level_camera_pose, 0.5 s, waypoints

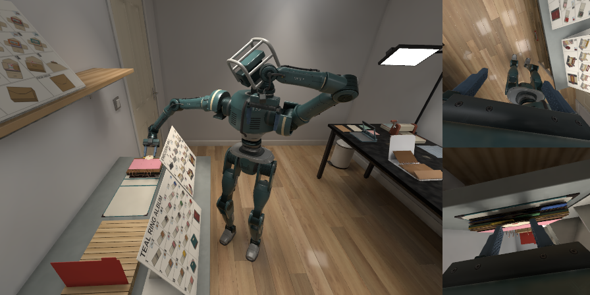R -500 766 1213, 2 58 -82, 100 4 6, 55. L 179 331 786, 0 100 0, -85 0 52, 110. Base. Camera 1649, 1 50 87, 100 -2 0
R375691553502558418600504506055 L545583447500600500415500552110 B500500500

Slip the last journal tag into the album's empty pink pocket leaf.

R375692551502558418600504506050
